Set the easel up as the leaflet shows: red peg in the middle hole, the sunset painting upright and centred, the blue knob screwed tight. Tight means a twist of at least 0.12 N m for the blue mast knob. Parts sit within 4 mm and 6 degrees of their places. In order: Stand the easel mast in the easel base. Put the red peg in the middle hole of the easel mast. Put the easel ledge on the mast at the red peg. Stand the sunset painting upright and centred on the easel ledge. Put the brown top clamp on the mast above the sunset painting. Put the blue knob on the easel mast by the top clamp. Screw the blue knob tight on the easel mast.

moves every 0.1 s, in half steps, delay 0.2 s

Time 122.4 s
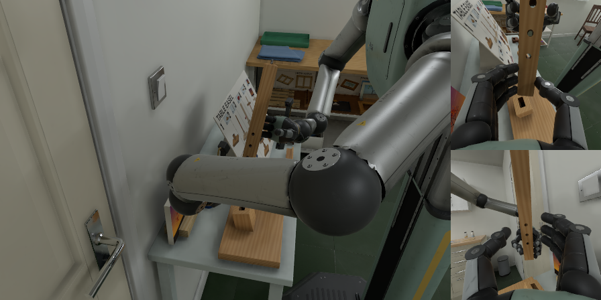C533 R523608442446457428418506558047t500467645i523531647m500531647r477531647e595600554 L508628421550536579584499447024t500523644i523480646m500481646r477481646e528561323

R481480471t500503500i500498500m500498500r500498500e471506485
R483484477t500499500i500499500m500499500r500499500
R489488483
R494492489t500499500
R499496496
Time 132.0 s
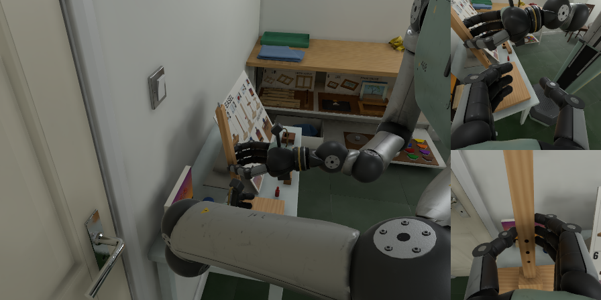C533 R504623424405523520520500598024t500478644i523521646m500520646r477520646e621624462 L515624381555536575581498442046t500533645i523469647m500469647r477469647e535556290

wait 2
R503502501
R505508502
R507520502
R509528501
R511532500
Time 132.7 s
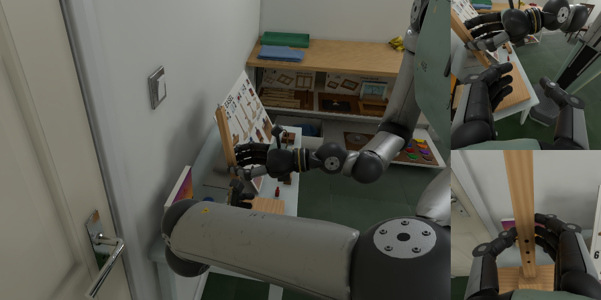C533 R504625424405523520520500598024t500478644i523521646m500520646r477520646e621624463 L515624381555536575581498442046t500533645i523469647m500469647r477469647e535556290

R511532500e502500510
R508526499
R504518500
R504512500
R505506502
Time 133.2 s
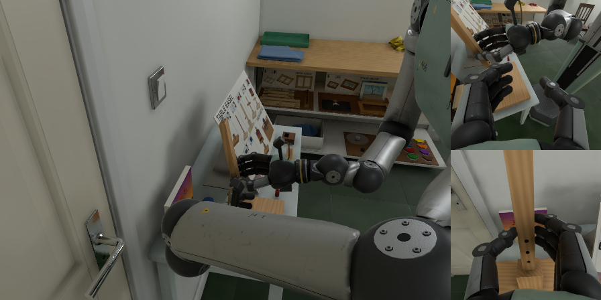C533 R506633423405523520520500598024t500478644i523521646m500520646r477520646e623624464 L515624382555536575581498442046t500533645i523469647m500469647r477469647e535556290

hold
hold
hold
R503498501498500501500t500510497i500494498m500494498r500494498
Rt500501500i500499500m500499500r500499500
Rt500499500i500501500m500501500r500501500
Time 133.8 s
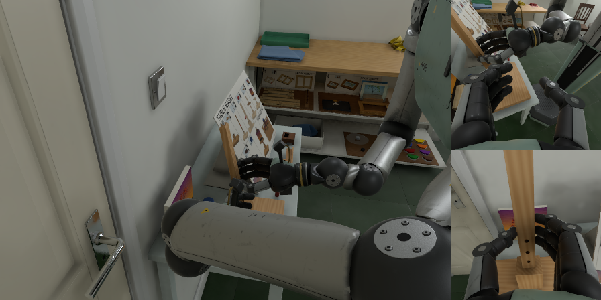C533 R506634423405523520520501598025t500478644i523521646m500521646r477521646e623624464 L515624381555536575581498442046t500533645i523469647m500469647r477469647e535556290

hold
Rt500500499i500501500m500501500r500501500
Rt500499500i500501500m500501500r500501500
Rt500495500i500505500m500505500r500505500
Rt500491500i500508500m500508500r500508500
R511498500
R523496498i500505500m500505500
